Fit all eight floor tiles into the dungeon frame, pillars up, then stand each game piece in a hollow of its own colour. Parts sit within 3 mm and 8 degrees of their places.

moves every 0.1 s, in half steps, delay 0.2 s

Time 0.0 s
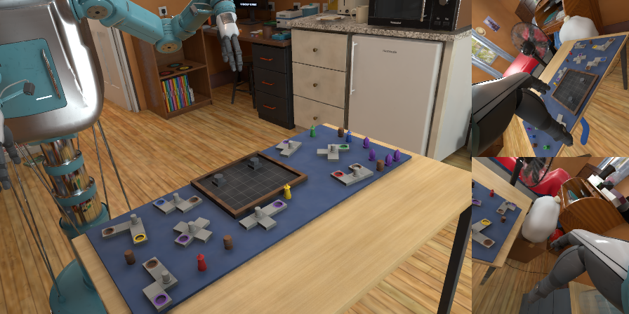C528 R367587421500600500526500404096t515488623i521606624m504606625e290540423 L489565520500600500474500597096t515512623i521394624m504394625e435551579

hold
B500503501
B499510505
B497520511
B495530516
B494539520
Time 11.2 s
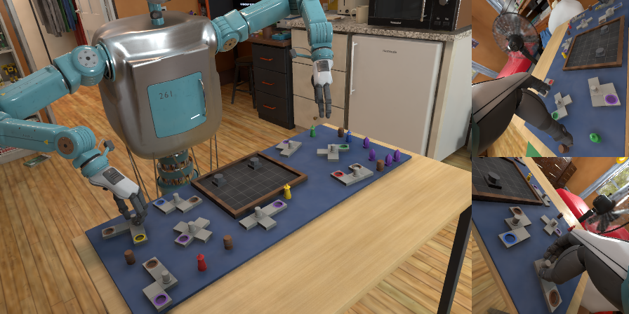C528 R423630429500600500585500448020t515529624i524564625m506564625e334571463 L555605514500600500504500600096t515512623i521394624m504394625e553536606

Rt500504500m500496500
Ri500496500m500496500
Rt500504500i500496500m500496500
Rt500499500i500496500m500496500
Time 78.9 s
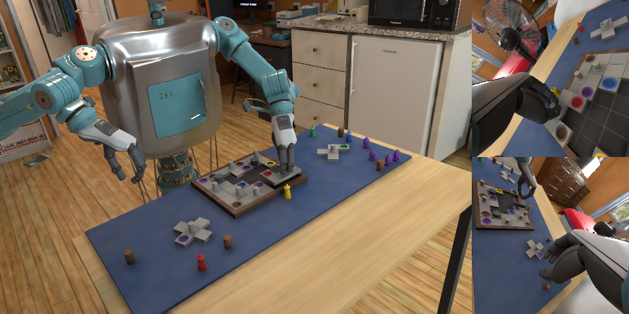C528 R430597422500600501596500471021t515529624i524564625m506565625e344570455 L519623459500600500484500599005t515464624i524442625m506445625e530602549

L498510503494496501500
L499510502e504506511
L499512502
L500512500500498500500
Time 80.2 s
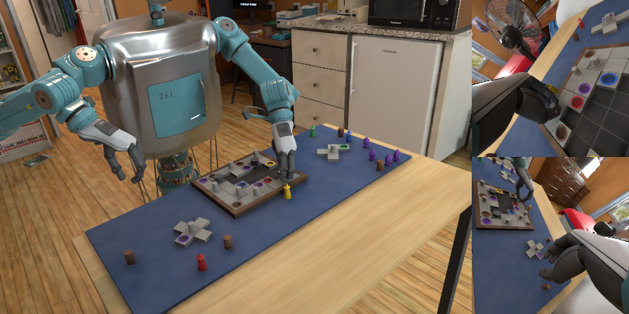C528 R430597423500600501596500471021t515529624i524564625m506565625e344570455 L519628459499600497482503598007t515465624i524442626m507444625e530605552

hold
Lt500494498i499504498m500502499
Lt500499500i500501500m500501500
Lt500501500i500499500m500499500
Lt500501500i500498500m500498500
L500502500t500502500i500498500m500498500
Lt500502500i500497500m500497500
Lt500506500i500495500m500492500
Lt500504500m500492500
Lm500495500
Lt500501500
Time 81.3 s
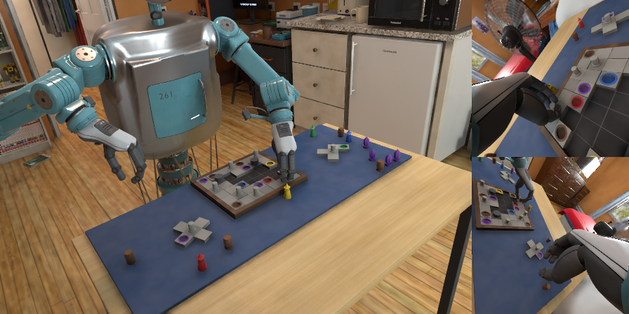C528 R430597423500600501596500471021t515529624i524564625m506565625e344570455 L519628459499600497482503598016t515469624i524437625m506438625e530605552

L500498500
L500494500
L500484500
L503466502500502500500
L509454507500506500500
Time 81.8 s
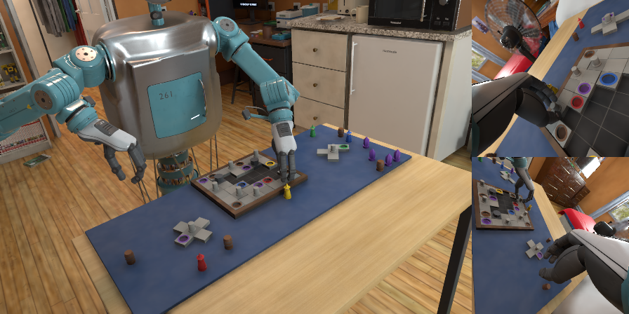C528 R430597423500600501596500471021t515529624i524564625m506565625e344570455 L519628459499600497482503598020t515471624i524435625m507435625e530605552

L524454521500514500500
L543462536503526500500
L564478555503538500500
L579492567503546500500
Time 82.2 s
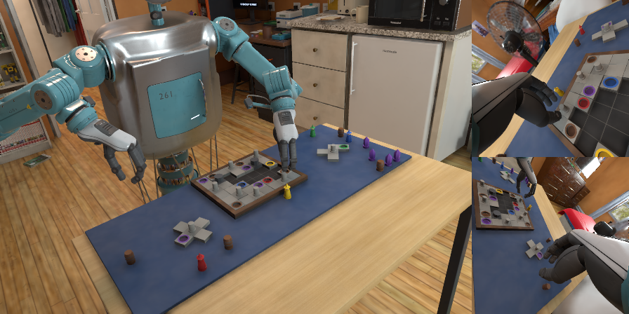C528 R430597422500600501596500471021t515529624i524564625m506565625e344570455 L521620461499600497487503599021t515471624i524435625m507435625e533602552

L586498575503552500500
L589500577502554501500
L589500577502554501500
L587502573501552498500
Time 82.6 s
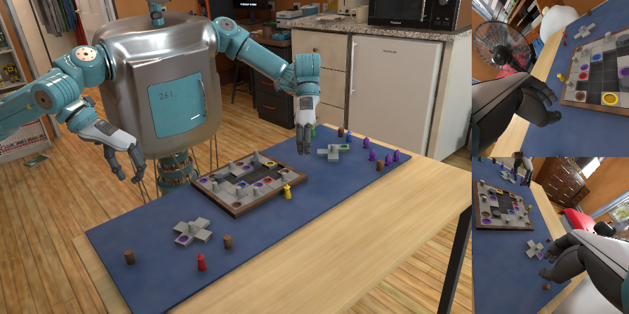C528 R430597423500600501596500471021t515529624i524564625m506565625e344570455 L537617475500600499519501598021t515471624i524435625m506435625e543597564

L575504564501546498500
L559510551501536498500
L540516534501524498500
L522520520501514498500
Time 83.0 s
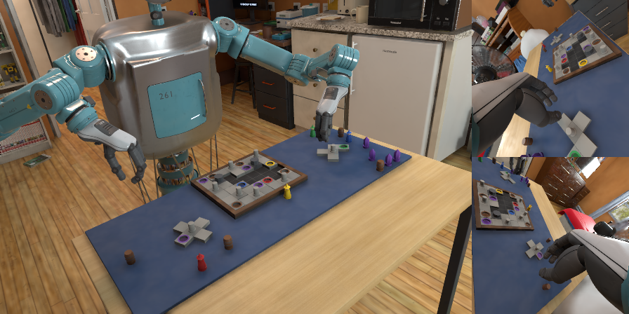C528 R430597423500600501596500471021t515529624i524564625m506565625e344570455 L555617490499600499553501585021t515471624i524435625m506435625e549591573

L508516506
L502510501
hold
hold
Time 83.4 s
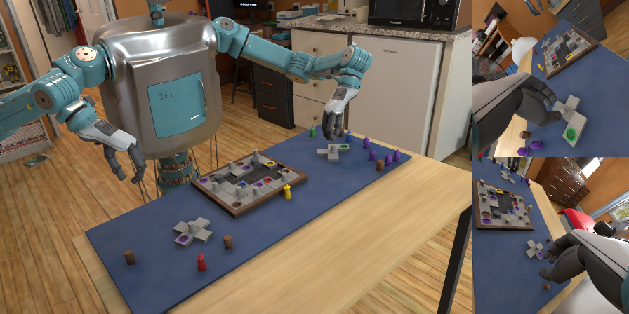C528 R430597423500600501596500471021t515529624i524564625m506565625e344570455 L560620495500600499563501578021t515471624i524435625m506435625e550590574

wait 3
L500502500t500502500i500499500m500498500
L500504500
L501512498i500499500m500499500
L500520497
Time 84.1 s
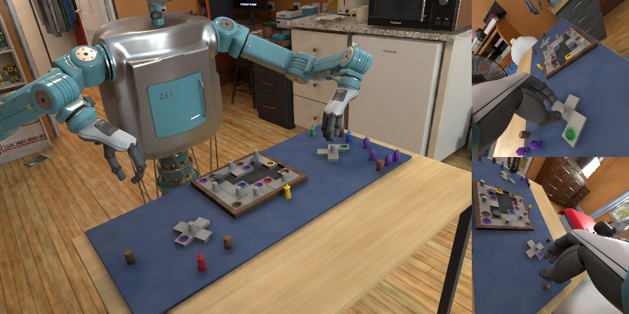C528 R430597423500600501596500471021t515529624i524564625m506565625e344570455 L560621495500600500563500578021t515471624i524435625m507435625e550591574

L500526497
L500528500
L500526500
L500522500
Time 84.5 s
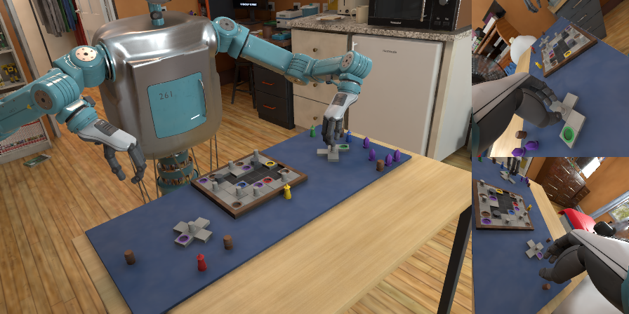C528 R430597422500600501596500471021t515529624i524564625m506565625e344570455 L560625495500600500563500578024t515473624i524434625m507434625e549592574

L500514500
L500508500
hold
hold
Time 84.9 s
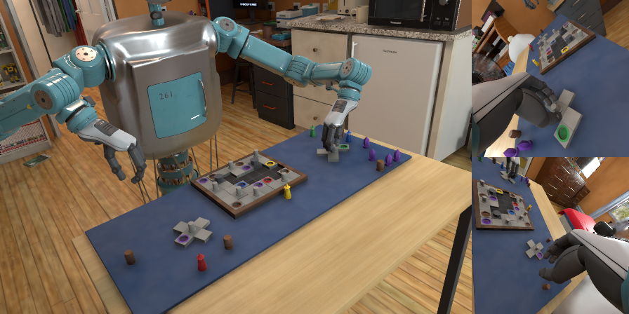C528 R430597422500600501596500471021t515529624i524564625m506565625e344570455 L560629495500600500563500578024t515473624i524434625m507434625e548594574

hold
Lt500496500i500505500m500505500
hold
Lt500496500i500506500m500505500
Lt500497500i500506500m500505500
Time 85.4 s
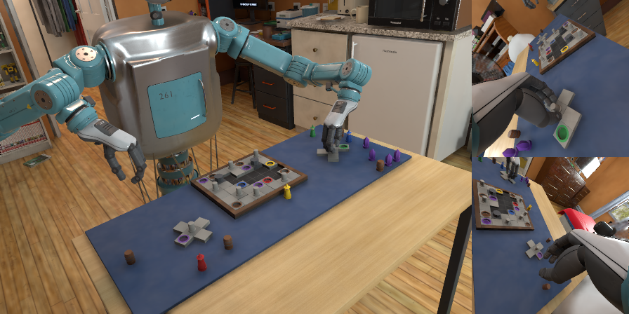C528 R430597423500600501596500471021t515529624i524564625m506565625e344570455 L560630495500600500563500578020t515471624i524436626m507436625e548594574

Lt500497500i500506500m500505500
Lt500497500i500506500m500505500
Lt500496501m500505500
Lt500501500i499501499m500505500
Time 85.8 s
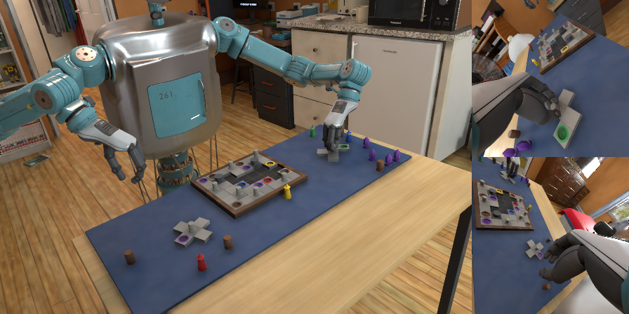C528 R430597423500600501596500471021t515529624i524564625m506565625e344570455 L560630495500600500563500578010t515467624i524443626m507442625e548594574

Lt500499500i499502499m500503500
Lt501494498i499505499m500501499
Lt501490497i499506499m500501498
hold
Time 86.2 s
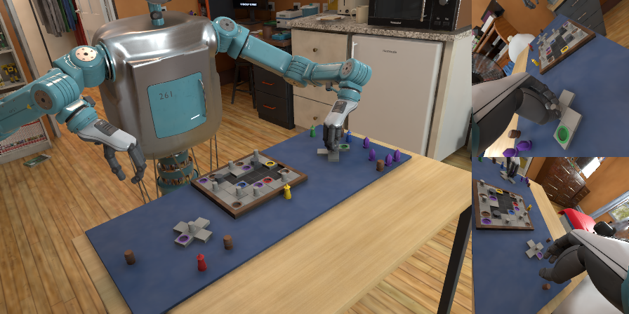C528 R430597422500600501596500471021t515529624i524564625m506565625e344570455 L560629495500600500563500578008t515468625i524444626m507446626e548594574

L500498500t501491498i499506498m499503499
L500492500
L496478499500498500500t501491498
L492458497500492500500
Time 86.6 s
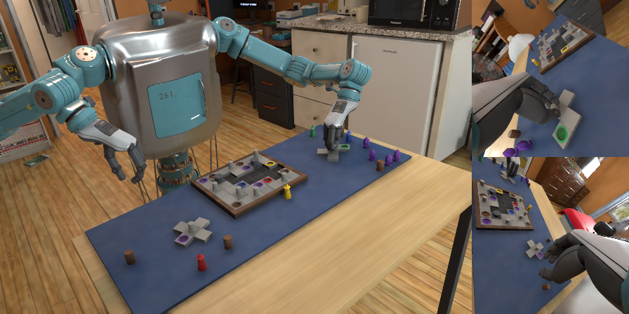C528 R430597422500600501596500471021t515529624i524564625m506565625e344570455 L560629495500600500563500578006t515466624i525445626m506446625e548594574

L481444492500480500500i498507498
L464442487500464500500t502491497m500503498
L451454482500450500500t502490497i498508497
L442472477500440500500t502489497m500504498
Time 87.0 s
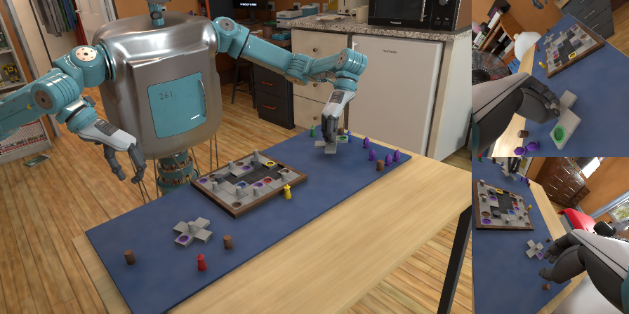C528 R430597422500600501596500471021t515529624i524564625m506565625e344570455 L557620494500600500554500584005t514465624i525445626m506446625e549592575

L436488478500434500500m500503499
L434496477499434502500t503489497i497508497
L433498475499434502500
L434500474500434503500
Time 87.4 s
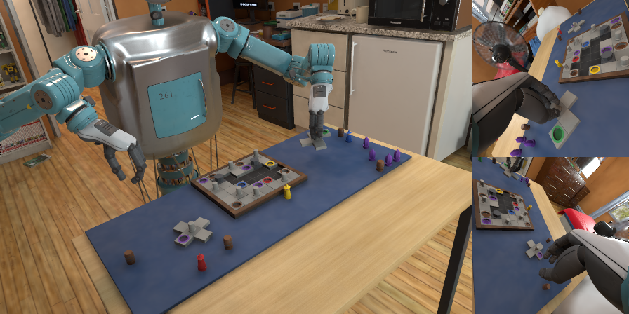C528 R430597422500600501596500471021t515529624i524564625m506565625e344570455 L545615489501600500513499599004t514465624i525445626m506447625e548595578

L436500475499434502500
L436498475499432502500
L434498477500432500500
L436498475500434500500
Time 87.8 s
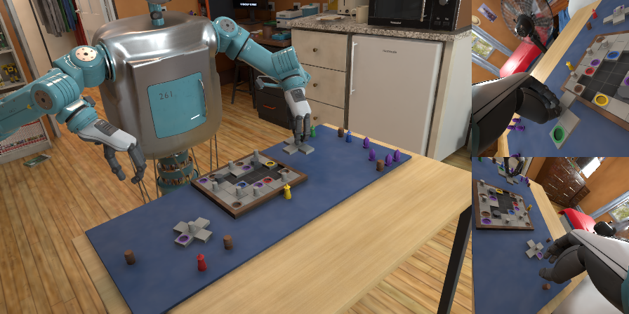C528 R430597422500600501596500471021t515529624i524564625m506565625e344570455 L531615484500600500466500594004t514465624i524445626m506447625e543600570

L439500478500438500500
L442498477500448500500e491452427
L448500479500454500500e540384432
L454500481502448501500e539344424
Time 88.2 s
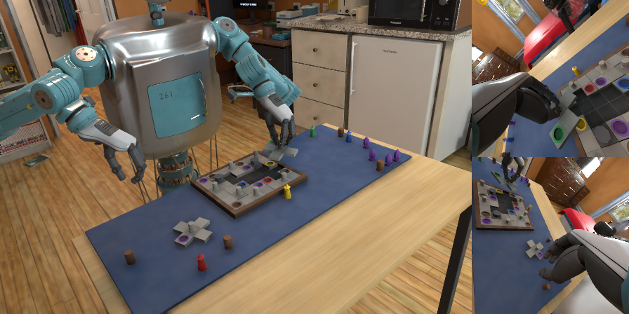C528 R430597422500600501596500471021t515529624i524564625m506565625e344570455 L517615479499600500427500568004t514465624i524445626m506447625e532604553

L448502482502438501500e499344410
L443500478502434501500e457366406
L442498477500432500500e430398415
L443500478499436502500e419432429
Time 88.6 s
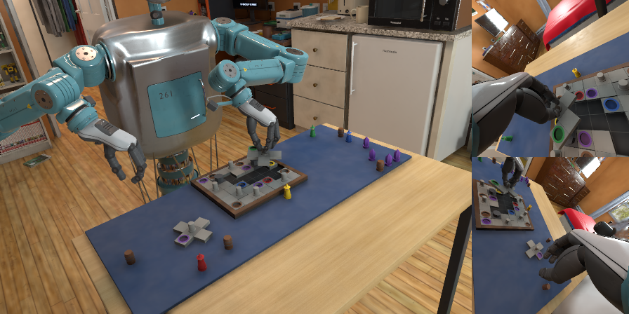C528 R430597423500600501596500471021t515529624i524564625m506565625e344570455 L506615475500600500406500535004t514465624i524445626m506447625e536576536

L446506481499444502500e420460443
L458516485499458502500e437486461
L473524489500474500500
L488524496500488500500
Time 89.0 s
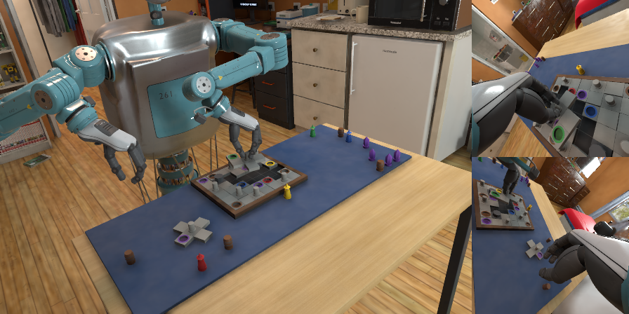C528 R430597423500600501596501471021t515529624i524564625m506565625e344570455 L494616470500600500400500491004t514465624i524445626m506447625e520561521

L496518499
Lt503491497m500501499
L500502500t503492498i498508497
Lm500501500
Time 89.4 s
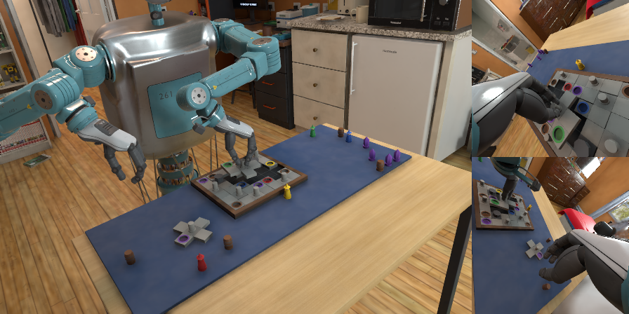C528 R430597423500600501596500471021t515529624i524564625m506565625e344570455 L492621469500600500402500483004t514465624i524445626m506447625e514563518

hold
L500500500
hold
hold
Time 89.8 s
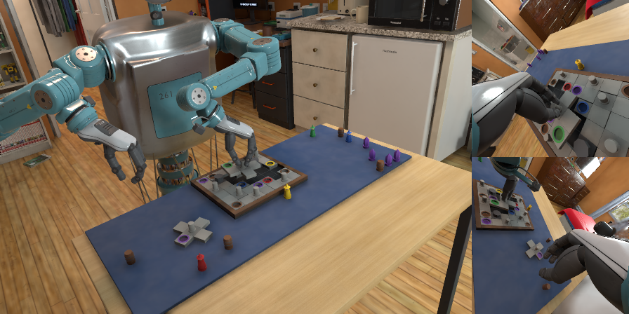C528 R430597422500600501596500471021t515529624i524564625m506565625e344570455 L492621469500600500401500483004t514466624i525445626m506447625e514563518

L500502500500496500500t503491497
L500504500500490497500
L497508500499484494500e481496492
L497510500499480492500t503491497i497509497m500502499e475492490
L497510500498482493500t503490497e477494490
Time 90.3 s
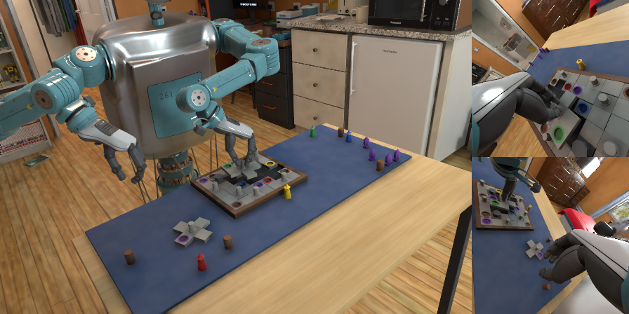C528 R430597423500600501596500471021t515529624i524564625m506565625e344570455 L492621469502600500402502478004t514465624i525445626m506447625e514563517

L499512502500488497500
L500510500
L500510500
L500512500
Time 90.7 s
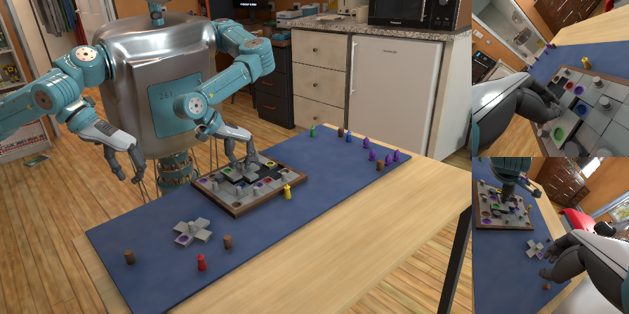C528 R430597422500600501596500471021t515529624i524564625m506565625e344570455 L492624470505600500406505468004t515465624i524445626m506447625e509563516

L500512500
L500512500t503489497i498510496e499516502
L498512499e496518502
L499512502
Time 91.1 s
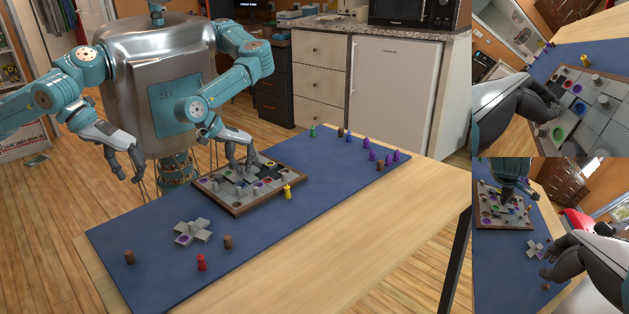C528 R430597423500600501596500471021t515529624i524564625m506565625e344570455 L492626469505600500405505468004t515465624i524445626m506447625e509564516

R500500500 L500496500
hold
hold
hold
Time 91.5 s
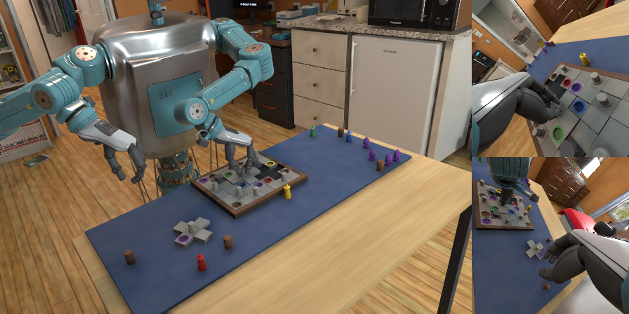C528 R430597422500600501596500471021t515529624i524564625m506565625e344570455 L492626469505600500405505468004t515465624i525445626m506447625e509566516

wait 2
L499494502
L499490502e500486497
L500488500e500484497
L500488500e500488497
L500492500
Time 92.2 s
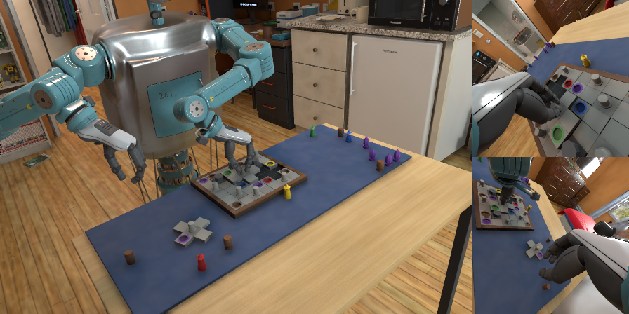C528 R430597422500600501596500471021t515529624i524564625m506565625e344570455 L492625469505600500406505468004t515465624i525445626m506447625e509565516

hold
hold
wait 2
L500500500497500498500
L499504502491500495500
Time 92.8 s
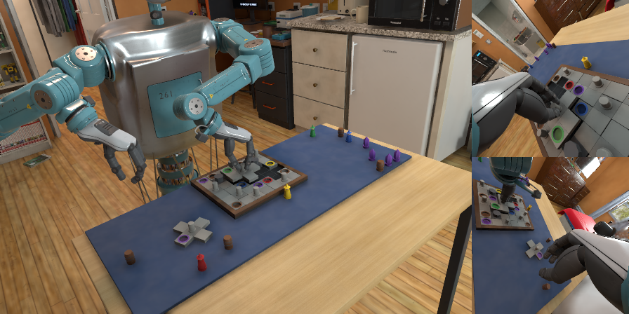C528 R430597422500600501596500471021t515529624i524564625m506565625e344570455 L492624469505600500405505468004t515465624i525445626m506447625e509563516

L499506504491498495500
L500510503
L500512500
L498512499
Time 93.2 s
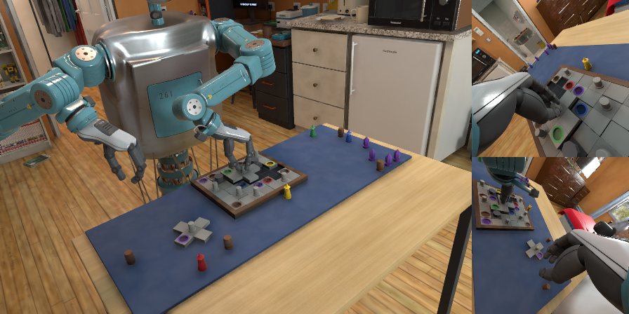C528 R430597423500600501596500471021t515529624i524564625m506565625e344570455 L492625470508600495406506467004t515465624i525445626m506447625e510564516

L498510499e499516502
L500508500
L500508500
hold
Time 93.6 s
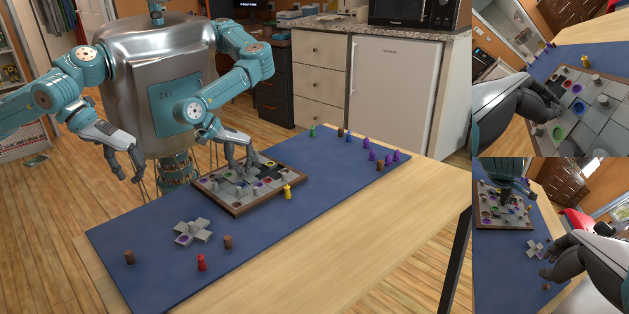C528 R430597423500600501596500471021t515529624i524564625m506565625e344570455 L491627470508600495406506467004t515465624i525445626m506447625e509566516

hold
L500500500
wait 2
Rt500498500i500502500m500502500 Lt503493498i498507497m500501499
Lt501498500i499502500m500501500
Lt500501500i500499500m500499500
L500500500t500502500i500499500m500498500
Lt500502500i500498500m500498500
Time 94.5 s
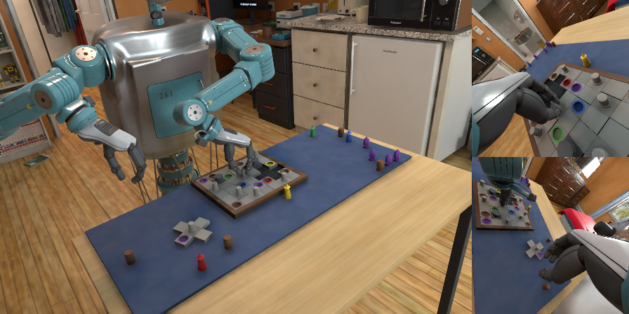C528 R430597422500600501596500471024t515527624i524566625m506566625e344570455 L491628470508600495406506467005t514466624i525444627m506446625e509567516

Lt500503500i500498500m500497500
Lt500506500i500490500m500490500
Lt501505500i499490500m500490500
Lt501502500i499494499m500493500
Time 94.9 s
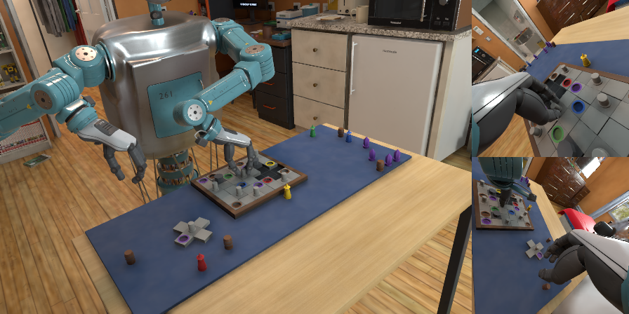C528 R430597423500600501596500471025t515527624i524566625m506567625e344570455 L492628470508600495406506467011t514468624i526442627m506443625e509567516

Li499499499
Li499501499
hold
hold
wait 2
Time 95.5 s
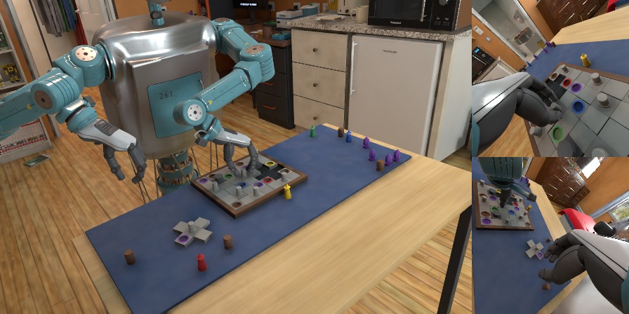C528 R430597423500600501596500471025t515527624i524566625m506567625e344570455 L491628470508600495406506467022t515472624i524435625m506435625e509567516

R503502500500504500500 L500494500
R508506499500510500500 L500484500
R518512496500522500500 L502466501500502500500e508468499
R529518495500536500500 L508452506500508500500e519452502
R539526492500548500500 L522448514500518500500e540452514
R547530491500558500500 L537452524502530501500e562450528
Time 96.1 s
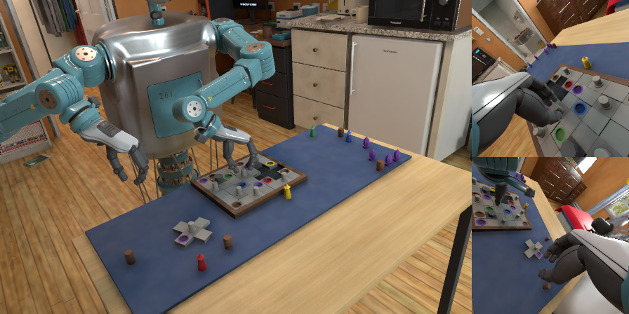C528 R432598422500600501593500463025t515527624i524566625m506567625e345571455 L492624470508600495406506467022t515472624i524435625m506435625e510564516

R550532491499562502500 L554462535503544502500e584448545
R551532489499564502500 L567472545503556502500e599450565
R551532489499564502500 L573476550503562502500e603456583
R552532492497564500500 L575476551503562502500e599462598
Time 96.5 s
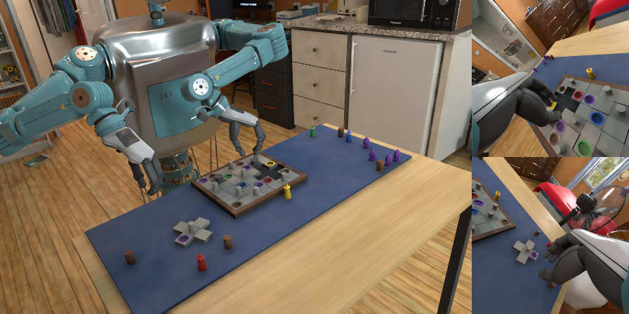C528 R441604420500600501571501430025t515527624i524566625m506567625e355577451 L499615474506600494401505488022t515472624i524435625m506435625e522553522

R550534491497564500500 L573478552504562501500e594464614
R547534491500562500500 L573478552504564501500
R543532493500554500500 L573476550504564501500
R535534494499544502500 L575478551503564500500
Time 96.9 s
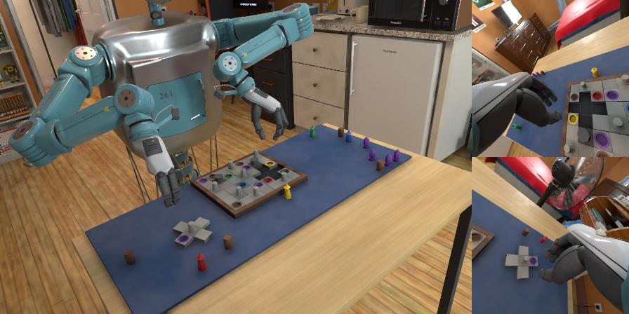C528 R452611418500600501532501405025t515527624i524566625m506567625e374584448 L514610485502600494406504534022t515471624i524435625m506435625e543545542

R524532496499528502500 L575478551503564500500
R511528499500516500500 L573478552504562498500
R503520500 L573478552506562499500
R500512500 L573478550506564499500
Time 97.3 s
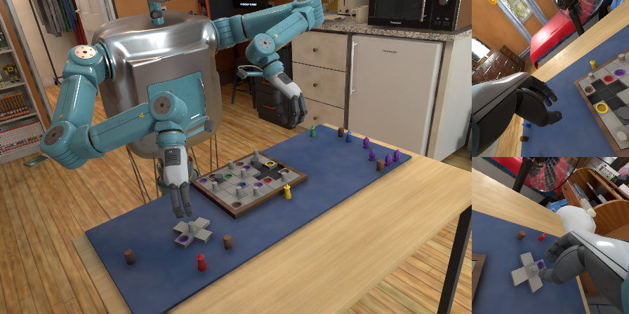C528 R460618417500600501500501400025t515527624i524566625m506567625e389588449 L530605496499600496432502573022t515471624i524435625m506435625e557543574

L574478548503564500500
L570478547501560498500
L559480538500550497500
L543486529500540497500
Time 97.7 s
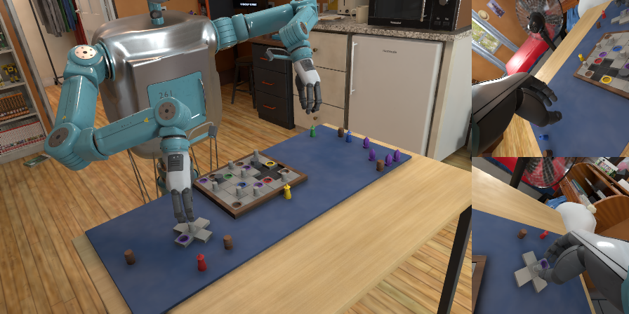C528 R460621417500600501497501400025t515527624i524566625m506567625e389589450 L545600507499600500471500596022t515471624i524435625m506435625e557547601

L526494518501526498500
L513498510503512500500
hold
hold
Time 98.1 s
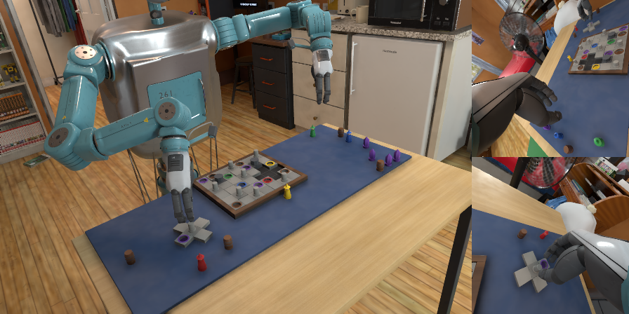C528 R460621417500600501497501400025t515527624i524566625m506567625e389589450 L555597513500600499500501600022t515471624i524435625m506435625e555550610

R501502498
R501508498
R500518500
R500528500
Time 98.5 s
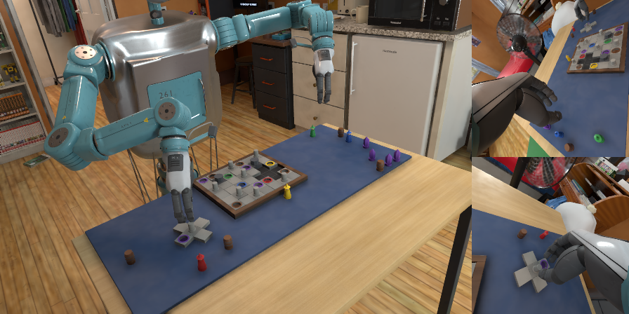C528 R460621417500600501497501400025t515527624i524566625m506567625e389589450 L555597514500600500502500600022t515471624i524435625m506435625e555550609

R500534500
R500532500
R500522500
R500512500
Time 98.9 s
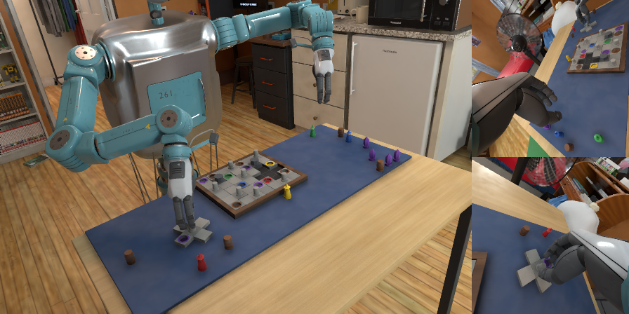C528 R460626417500600501497501400025t515527624i524566625m506567625e389591451 L555597514500600500502500600022t515471624i524435625m506435625e555550609

hold
hold
hold
Rt500506500i500495500m500496500
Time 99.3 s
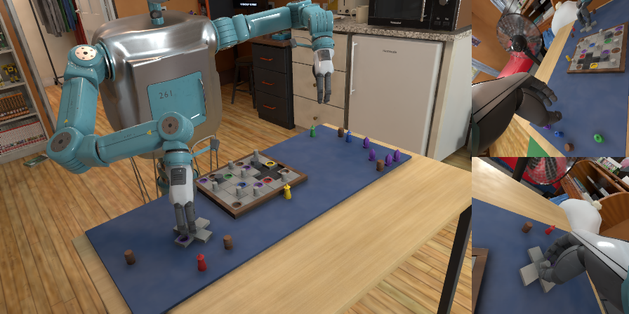C528 R460629416500600501497501400025t515527624i524566625m506567625e389593451 L555597514500600500502500600022t515471624i524435625m506435625e555550609

hold
Ri500495500m500496500
Rt500505500i500495500m500496500
Rt500504500i500495500m500496500
Rt500505500i500495500m500496500
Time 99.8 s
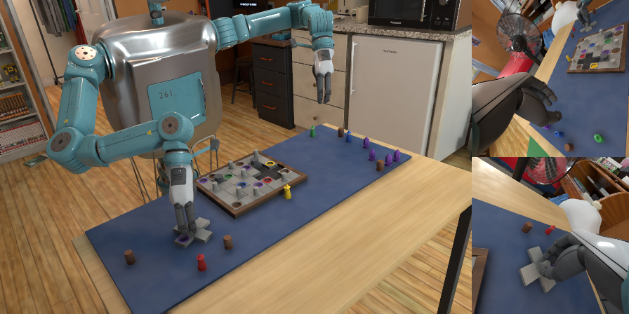C528 R460629417500600501497501400014t515533624i524561625m506563625e389593451 L555597514500600500502500600022t515471624i524435625m506435625e555550609

Rt500501500i500494500m500496500
Ri500500499m500496501
Rt500502499i499498499m501500500
Rt501507498i499497499m500500499
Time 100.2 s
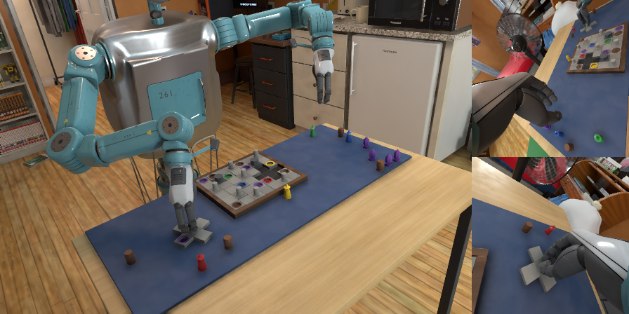C528 R460629416500600501497501400008t515535625i524557626m506559625e389593451 L555597514500600500502500600022t515471624i524435625m506435625e555550609

Rt501511497i499495499m500498498
Rt501509497
R500498500t501508498
R499492502
